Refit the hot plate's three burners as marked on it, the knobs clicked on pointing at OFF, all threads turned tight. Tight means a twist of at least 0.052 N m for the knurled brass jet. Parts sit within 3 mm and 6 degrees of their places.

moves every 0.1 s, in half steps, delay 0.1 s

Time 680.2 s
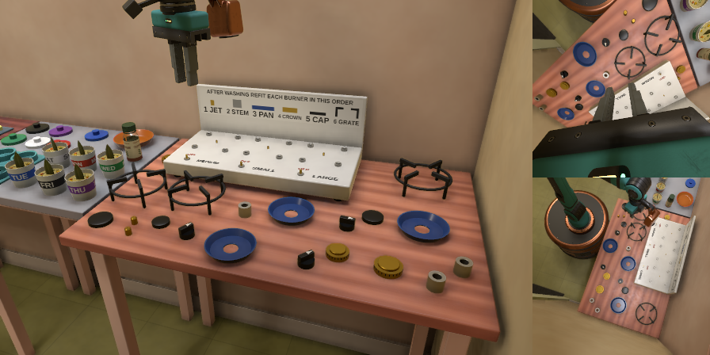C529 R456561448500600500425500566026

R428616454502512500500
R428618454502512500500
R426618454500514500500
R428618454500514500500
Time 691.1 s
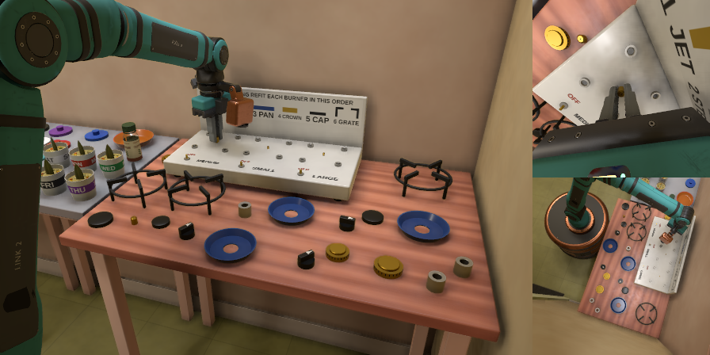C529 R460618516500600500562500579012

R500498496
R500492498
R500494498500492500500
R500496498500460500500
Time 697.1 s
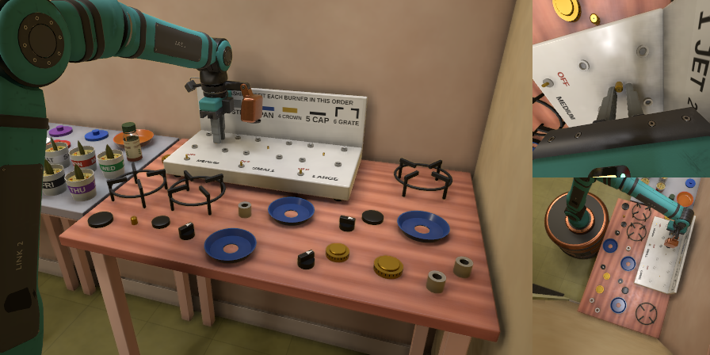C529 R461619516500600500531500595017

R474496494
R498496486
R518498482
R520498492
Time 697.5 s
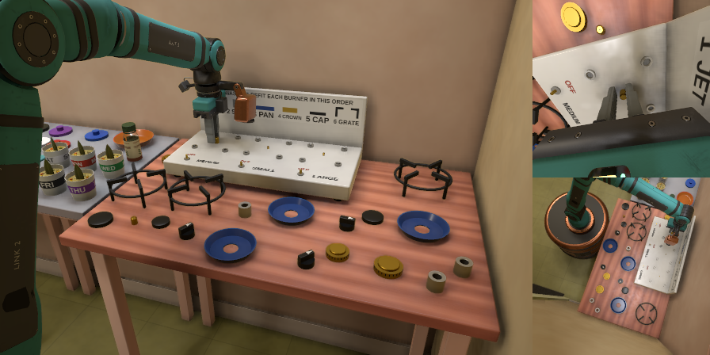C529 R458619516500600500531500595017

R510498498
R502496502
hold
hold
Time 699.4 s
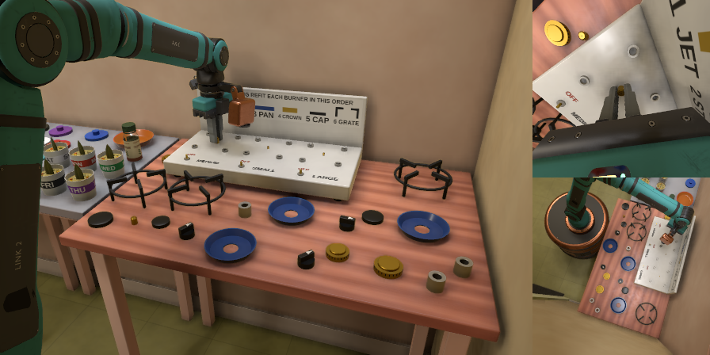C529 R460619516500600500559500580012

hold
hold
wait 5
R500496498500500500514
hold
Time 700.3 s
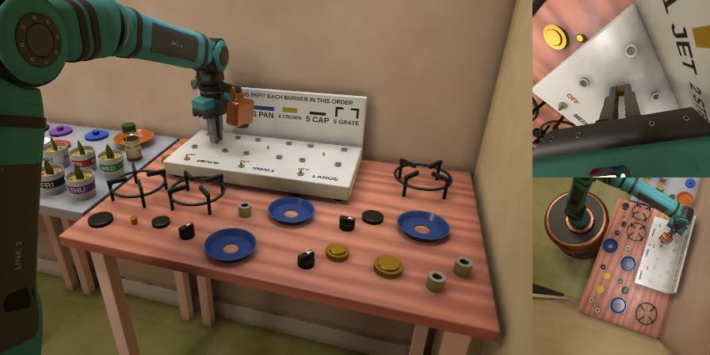C529 R460619516500600500562500579012

hold
hold
R500490496
R500480496
R494468482
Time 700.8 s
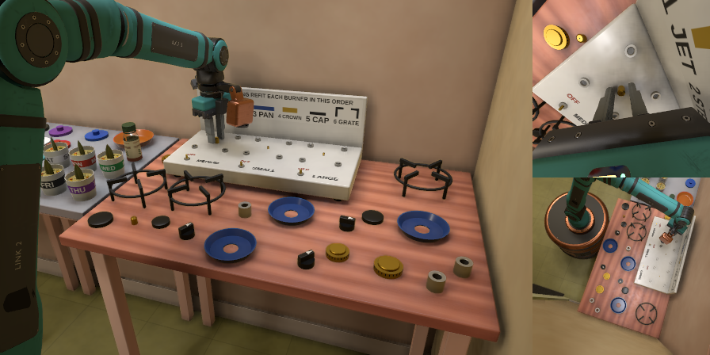C529 R460618516500600500562500579026

R482462460500498500500
R468462428500494500500
R451468398500492500500
R443478376500488500500
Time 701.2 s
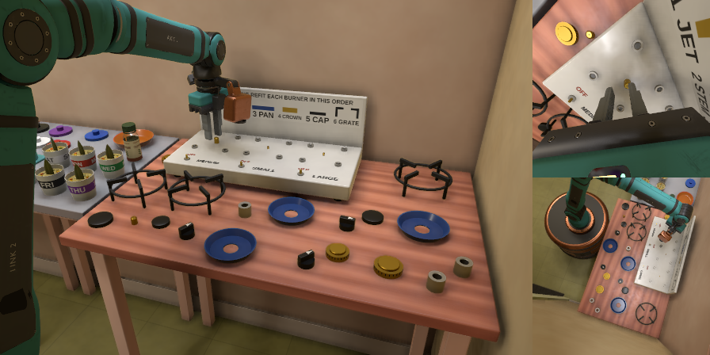C529 R458614511500600500561500579026

R437486364500488500500
R435492358500488500500
R433496358500488500500
R433498358500488500500
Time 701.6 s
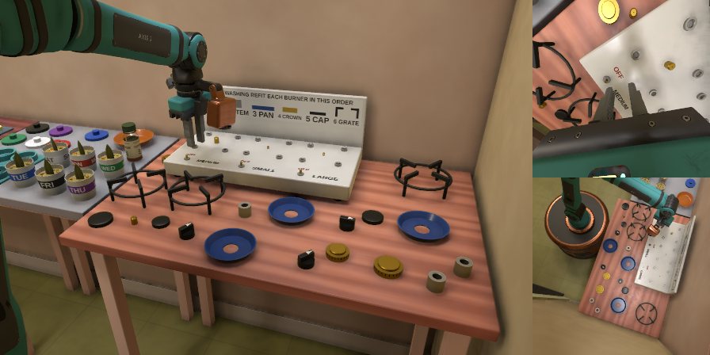C529 R448611492500600500556500583026

R433498358500486502500
R435498358500486502500
R435500358500486502500
R435506358498488500500
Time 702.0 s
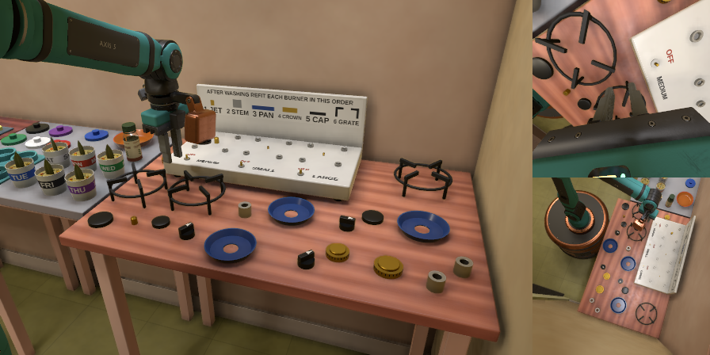C529 R438611470500600500550500587026

R433514360498488500500
R437528370498488500500
R445542386500488500500
R461552414
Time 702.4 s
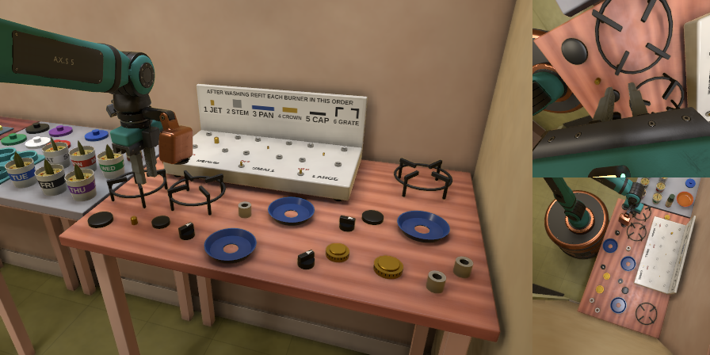C529 R428613448500600500544500590026

R476554446
R488548472
R494534488
R498520496
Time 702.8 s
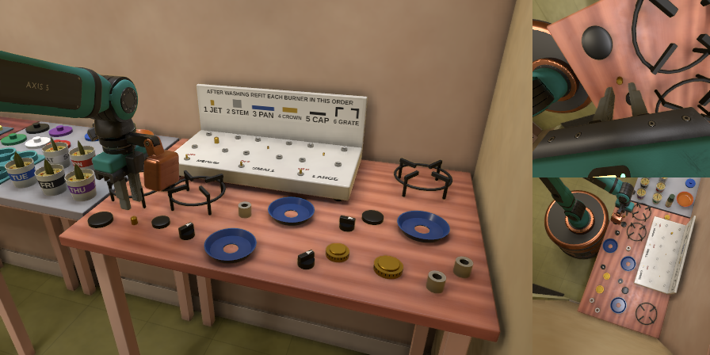C529 R423622437500600500541500591026

R498510498
hold
R500502498
R500500498
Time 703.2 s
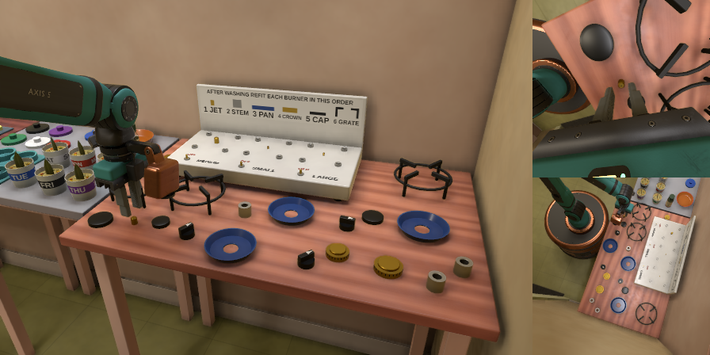C529 R422625437500600500541500591026

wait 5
R498500500
hold
hold
R498504498
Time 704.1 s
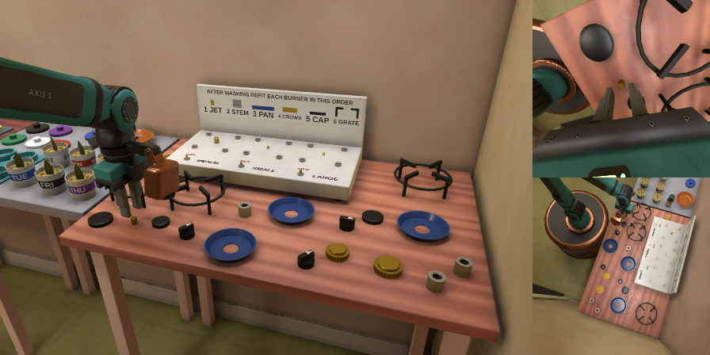C529 R422625437500600500541500591026

R498510498
R498522498
R500530500
R500530500
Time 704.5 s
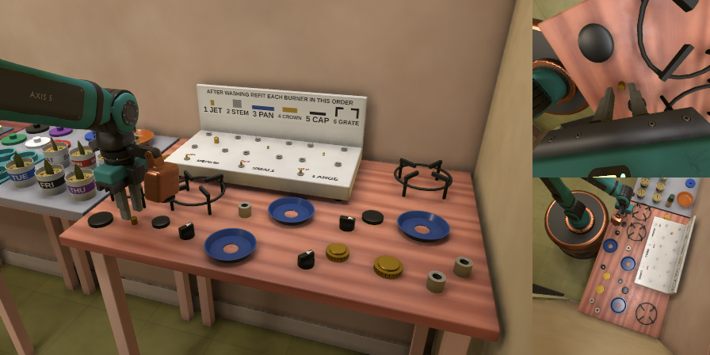C529 R422627437500600500541500591026

R500524498
hold
R500506498
hold
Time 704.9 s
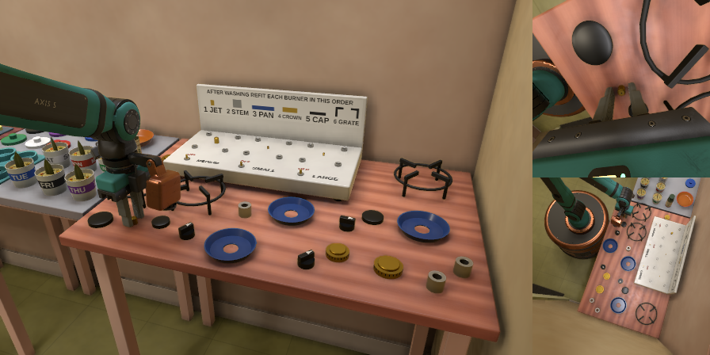C529 R422631437500600500541500591026

hold
hold
hold
R498498498500500500474
hold
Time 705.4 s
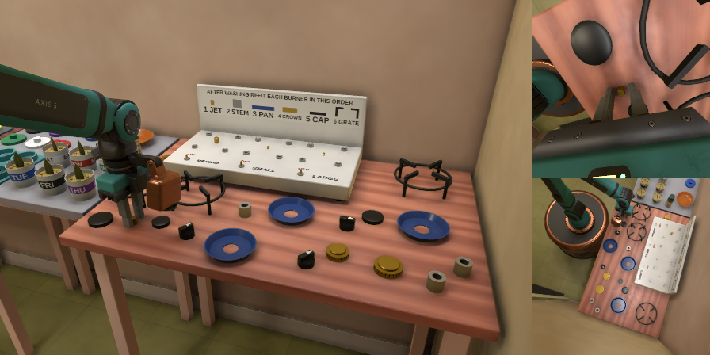C529 R422631437500600500541500591026

hold
hold
R500492500
R500482500
R504464504500498500500
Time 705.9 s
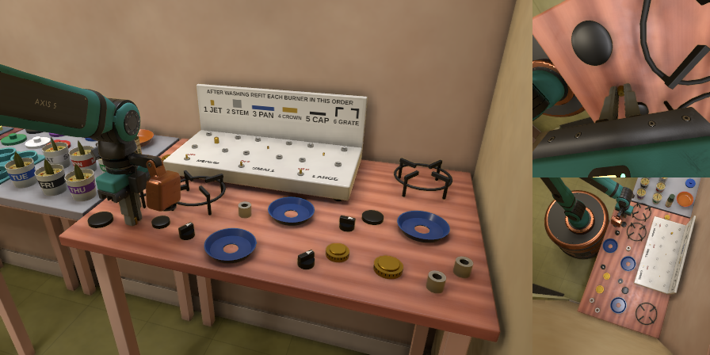C529 R422631437500600500541500591012

R514442510
R532428526500494500500
R554422550500490500500
R576428570500488500500
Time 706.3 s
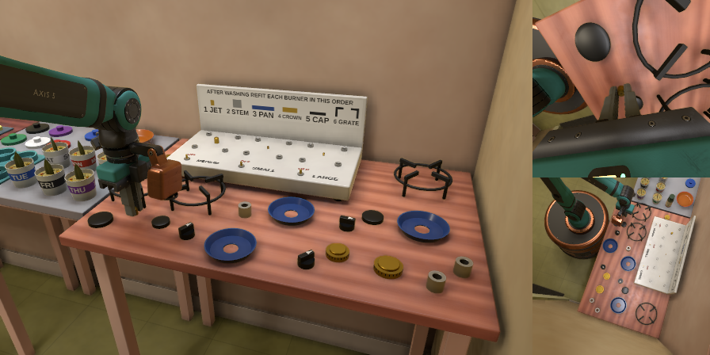C529 R424624438500600500540500592012

R591438583500486500500
R601450589500486500500
R603458591500486498500
R607464593500486498500
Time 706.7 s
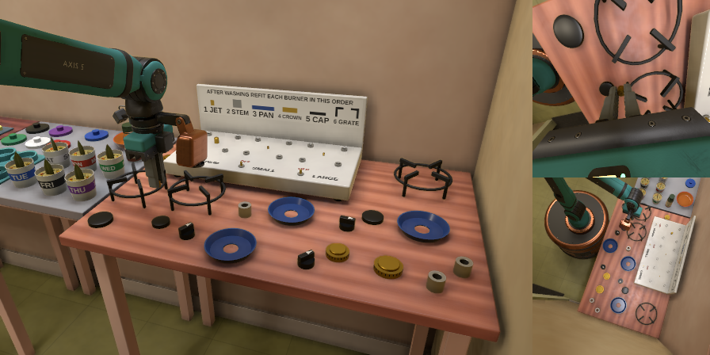C529 R437614450499600500533500594012

R607466595500486498500
R607468595500484500500
R607468595502484500500
R607468595502484500500
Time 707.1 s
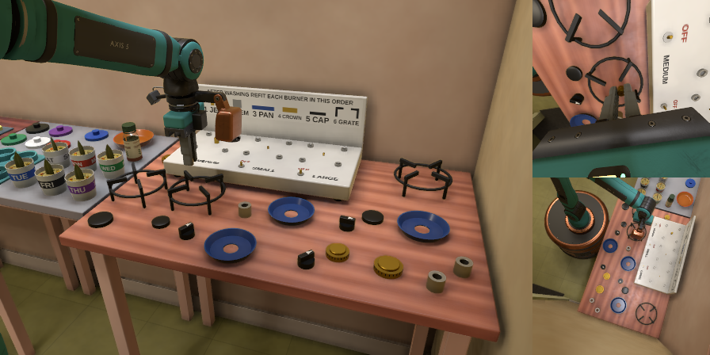C529 R454609465500600499525501597012

R607468595502486498500
R607470595500486498500
R605472595500486498500
R607476595500486500500
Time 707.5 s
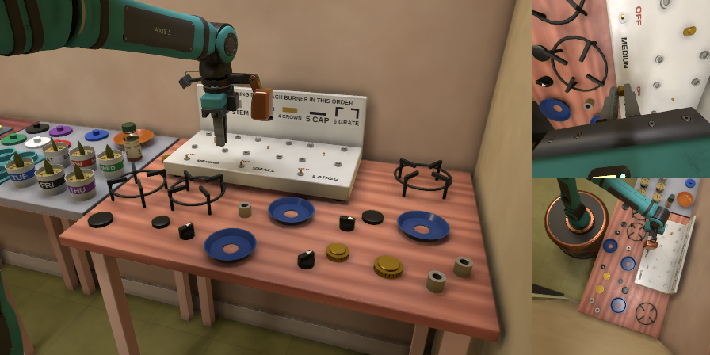C529 R470604481500600500517500599012

R607484595502486500500
R599500587502486500500
R586520575502488500500
R564536556
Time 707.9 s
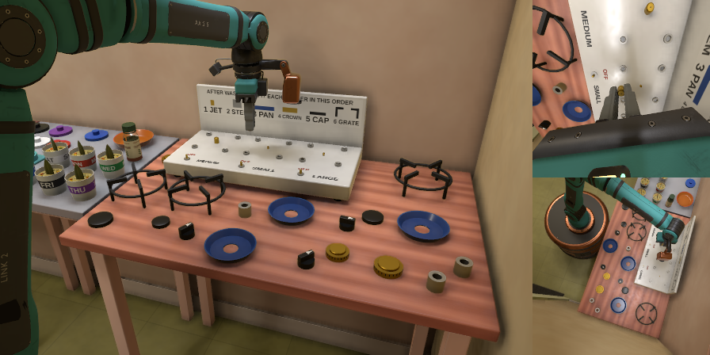C529 R487601496500600499509501600012

R540542536
R520540518500498498500
R506528504
R500518500
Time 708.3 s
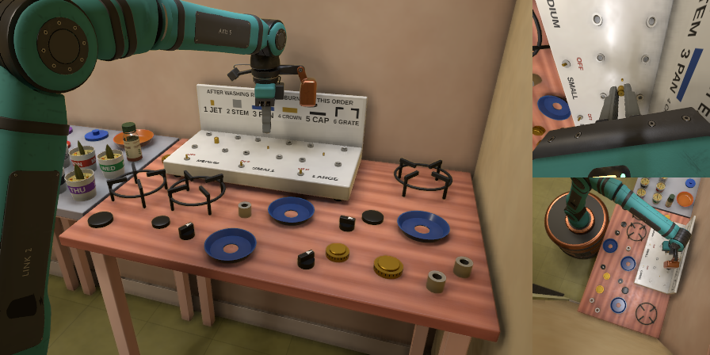C529 R495608504500600500506500600012

R500510498
hold
R500502498
hold
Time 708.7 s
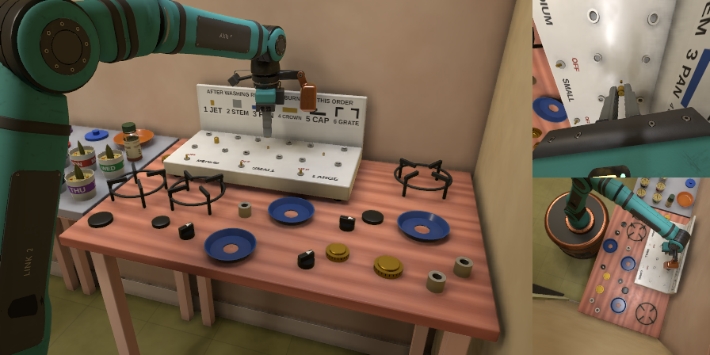C529 R496610504500600500506500600012

hold
hold
R500504498
R500510498
R500520498
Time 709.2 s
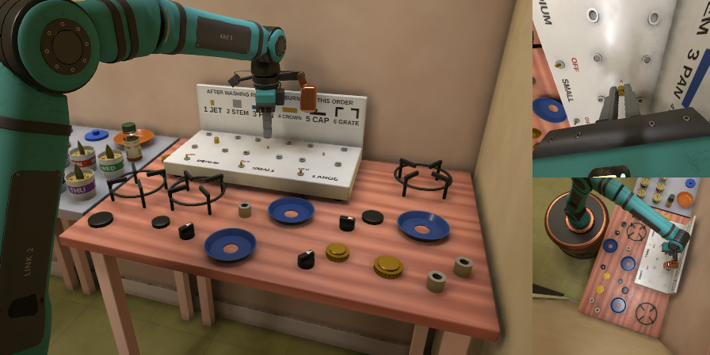C529 R496611504500600500506500600012

R500524498
R498524498
R498520498502502500500
R498516498502512500500
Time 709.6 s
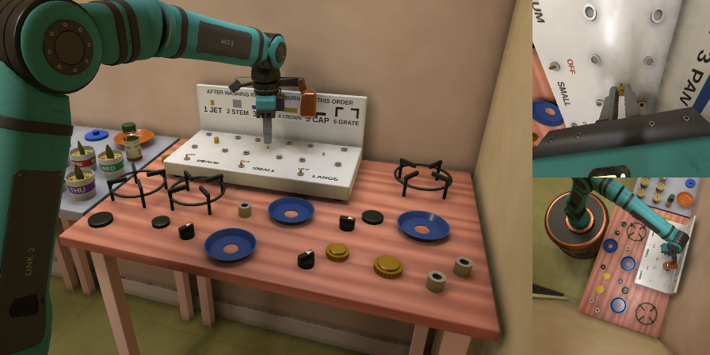C529 R496615504500600499506501600012

R500512498500522500500
R500508498500532500500
R500508500500536500500
R500506498500538500500
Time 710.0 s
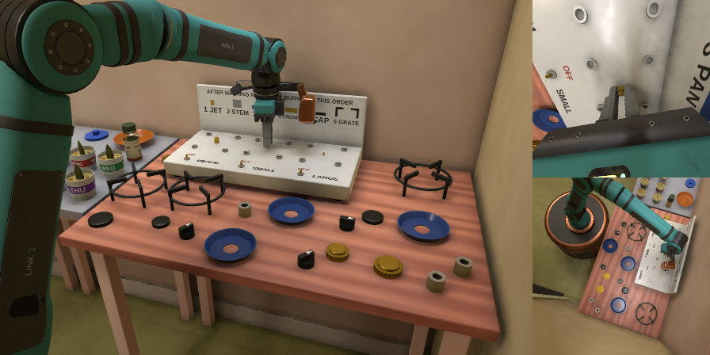C529 R496617504500600500517500599012

R500508498500542500500
R500506498500560500500
R500504498500574500500
R500504498500564500500
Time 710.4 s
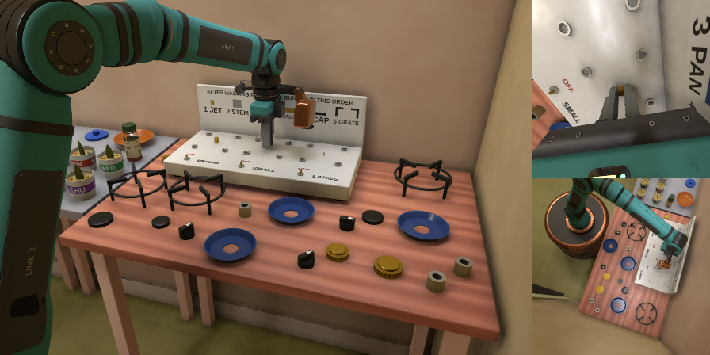C529 R496618504500600500542500591012

R500504498500540500500
hold
hold
hold
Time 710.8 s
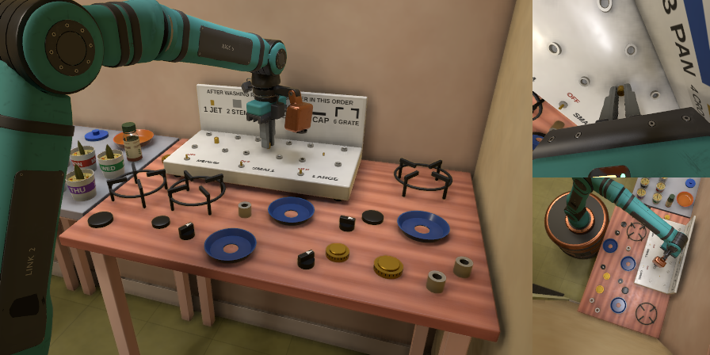C529 R496618504500600500562500579012

hold
R498500498500500500510
R498498498500500500505
hold
R500494498500492500500
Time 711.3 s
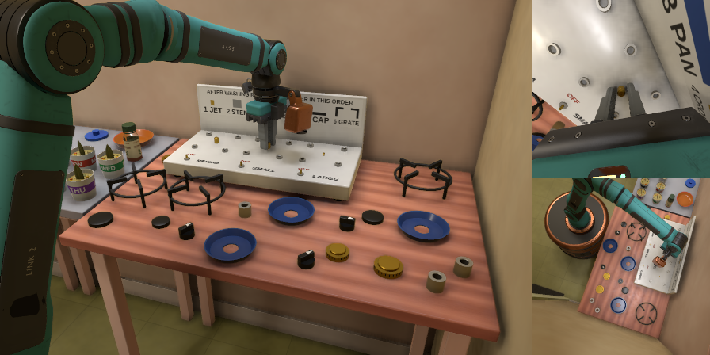C529 R496619504500600500562500578017

R500494498500460500500
R502496498500430500500
R508498496500432500500
R516498494500454500500
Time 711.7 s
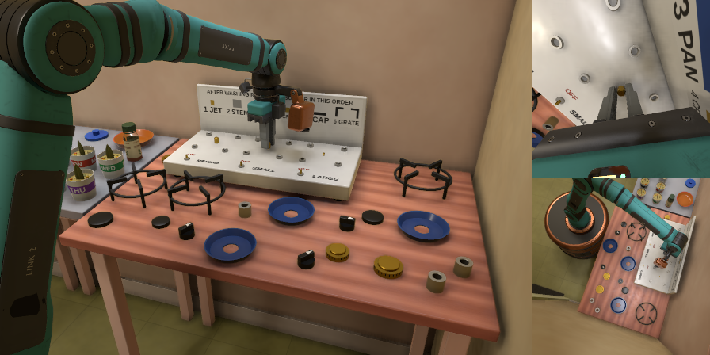C529 R496618504500600500549500587017

R518498496
R510498502
R488496510
R468496514
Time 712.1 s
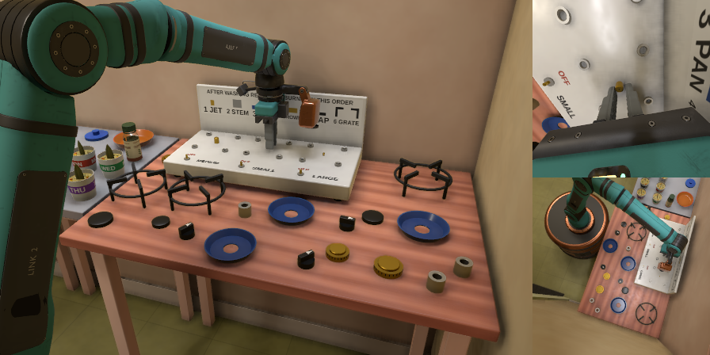C529 R498618503500600499531501595017

R464496506
R474496494
R502496484
R526496480
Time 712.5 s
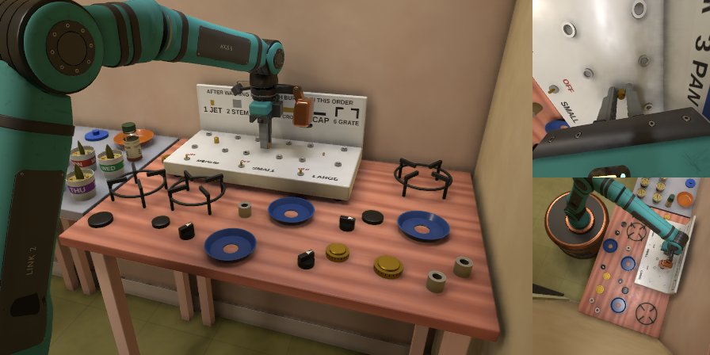C529 R494618504500600499531501595017

R534498492
R524498502
R496498514
R470498516
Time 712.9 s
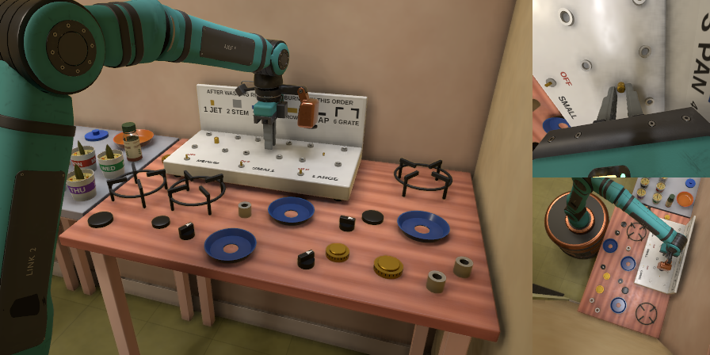C529 R498618503500600500531500595017

R464496506
R474496494
R504496484
R528498480
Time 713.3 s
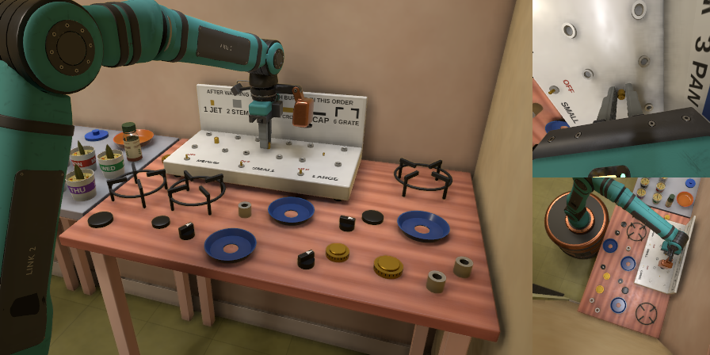C529 R494618504500600499531501595017

R534498492
R524498502
R496498514
R472498516
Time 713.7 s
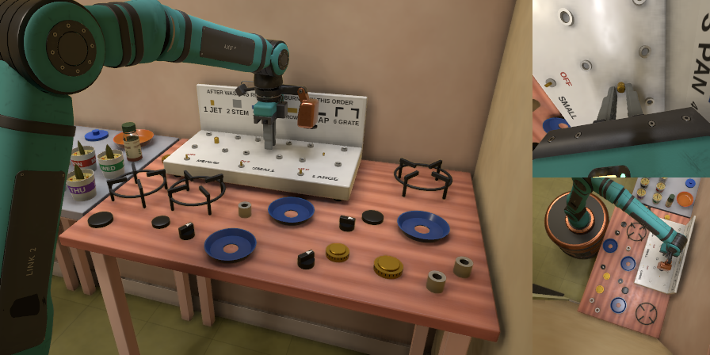C529 R498618503500600500531500595017

R464496506
R476496494
R502496484
R528498480
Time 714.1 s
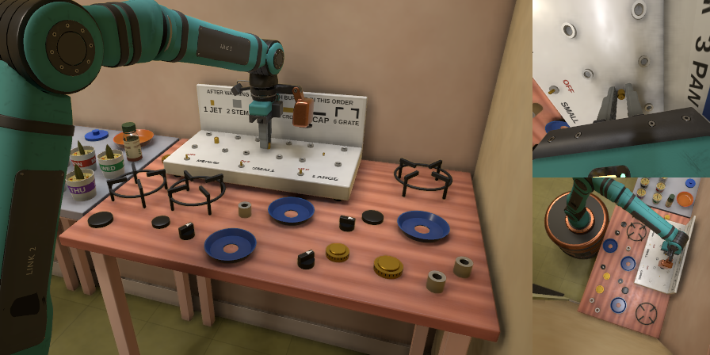C529 R494618505500600499531501595017

R534498492
R524498502
R496498512
R470498516
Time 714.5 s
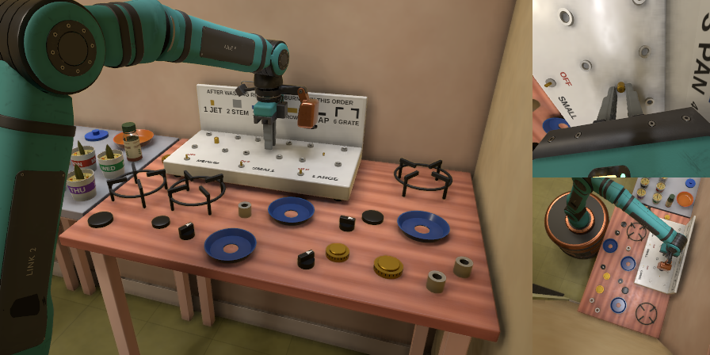C529 R498618503500600500531500595017

R464496506
R476496494
R504496484
R528498480
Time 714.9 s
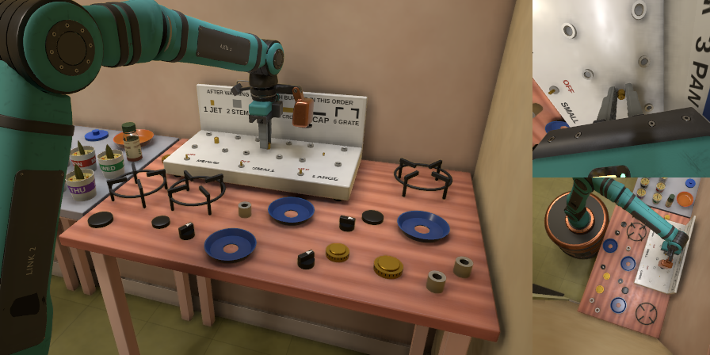C529 R494618504500600499531501595017

R534498492
R524498502
R496498514
R470498516
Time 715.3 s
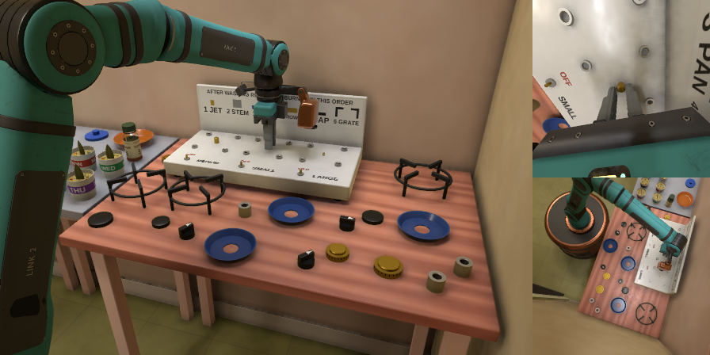C529 R498618503500600500531500595017

R464496506
R474496494
R504496484
R528498480
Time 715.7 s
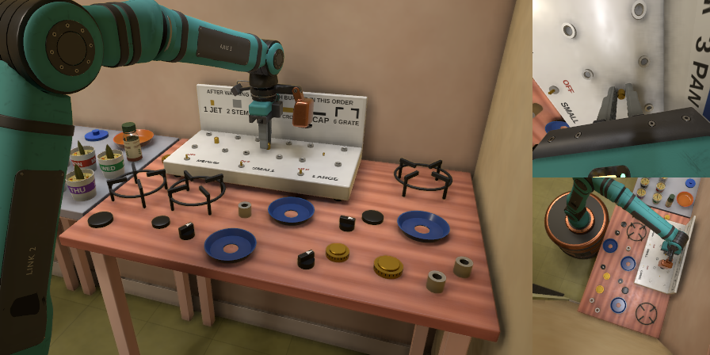C529 R494618504500600499531501595017

R534498492
R524496502
R496496512
R472498516
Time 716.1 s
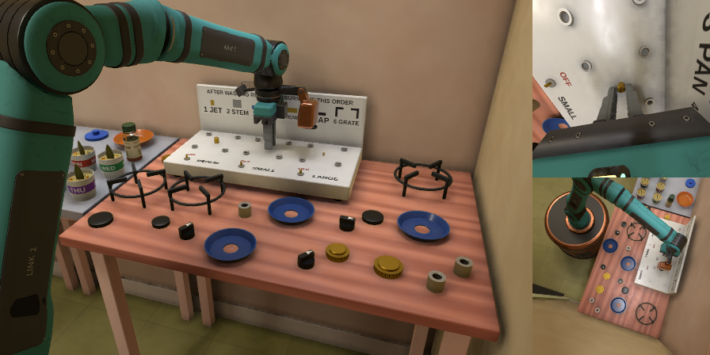C529 R498618503500600500531500595017

R464498506
R474498494
R504498484
R528496480
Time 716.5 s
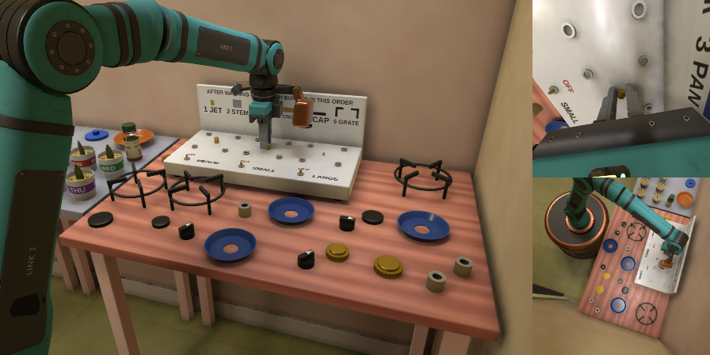C529 R494619504500600499531501595017

R534496492
R524496502
R496498512
R472498516
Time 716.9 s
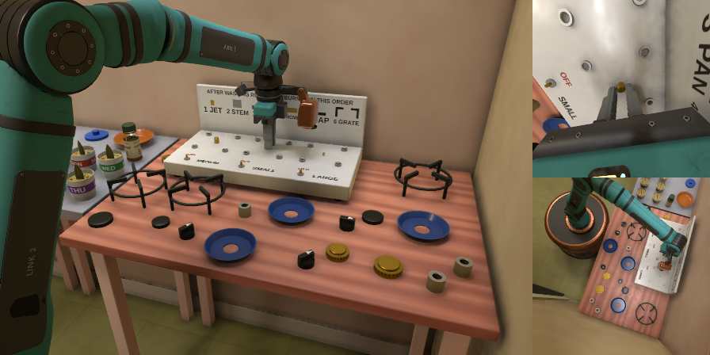C529 R497618503500600500531500595017

R466498506
R474496496
R496498486
R516498482
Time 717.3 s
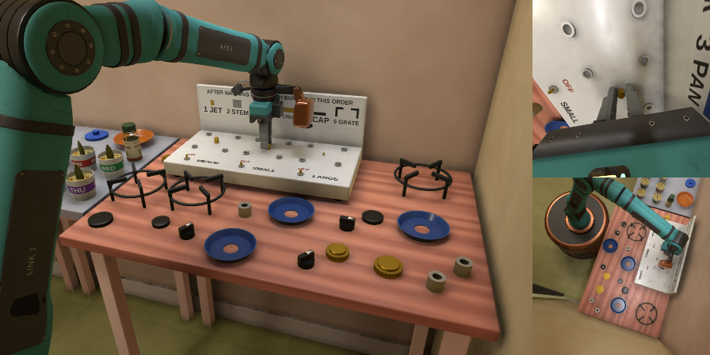C529 R494619504500600499531501595017

R520498492
R510498498
R502496502
hold
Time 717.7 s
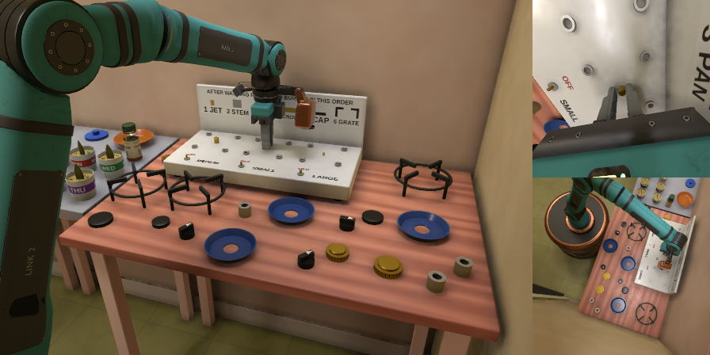C529 R496619503500600500531500595017

hold
hold
hold
R500498498500500500483
hold
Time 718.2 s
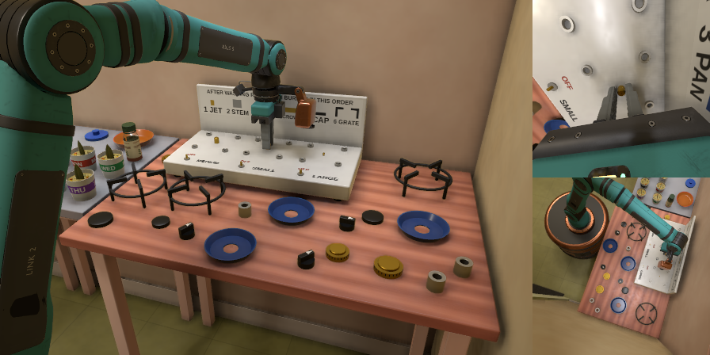C529 R496618504500600499531500595017

hold
hold
R500498498502510500500
R500498498502530500500
R500498498500548500500
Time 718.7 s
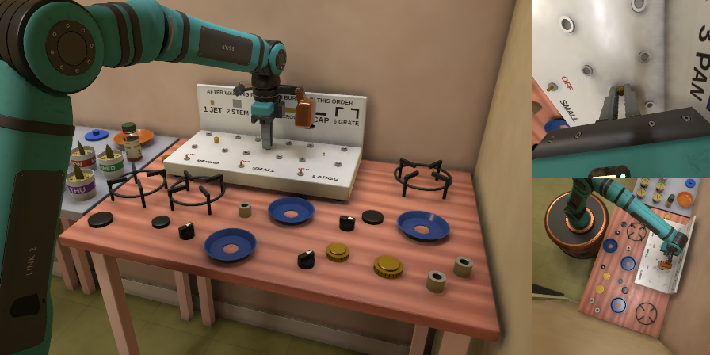C529 R496618504500600500532500595012

R500498498500560500500
R500498498500554500500
R500498498500536500500
hold
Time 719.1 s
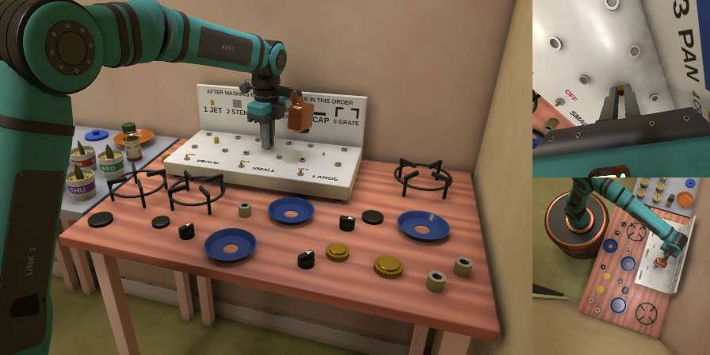C529 R496618504500600500558500582012

hold
hold
hold
R498498498500502500515
hold
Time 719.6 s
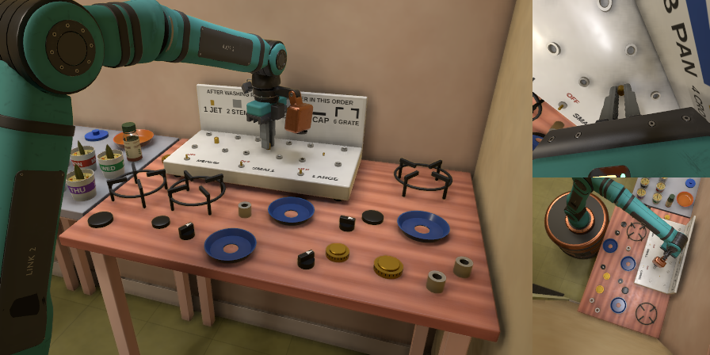C529 R496618504500600500561500579012

hold
R500496498500500500500
R500490500
R498480500
